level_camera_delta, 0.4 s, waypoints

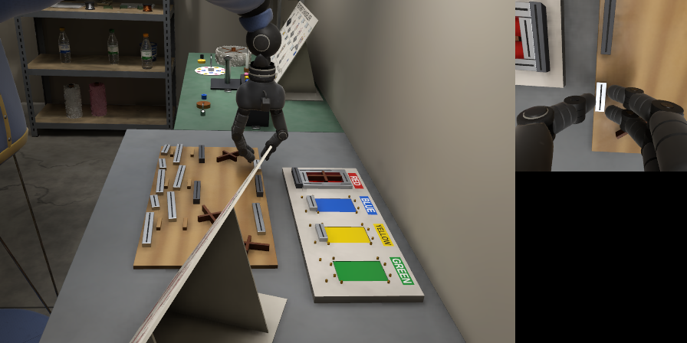R 23 508 1165, 0 100 0, -100 0 -7, 13, tips 0 -19 177, 15 17 178, -15 17 178. Base. Camera 561, 2 43 90, 100 -4 0

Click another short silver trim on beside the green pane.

R498501505501500500500t500500500i500500500m500500500 B500500500
